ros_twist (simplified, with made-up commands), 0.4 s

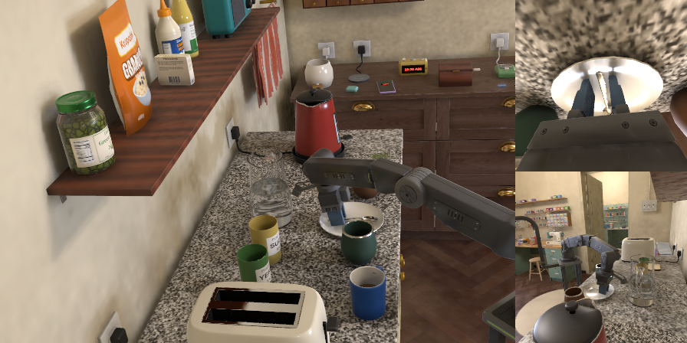R 604 70 19, -13 -12 -98, 70 -71 0, 26. Camera -571 958 972, 77 -43 -47, -54 -84 -12

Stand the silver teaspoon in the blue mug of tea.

twist: {linear: {x: 0.000, y: 0.000, z: 0.000}, angular: {x: 0.00, y: 0.00, z: 0.02}}
gripper: {position: 0.000}
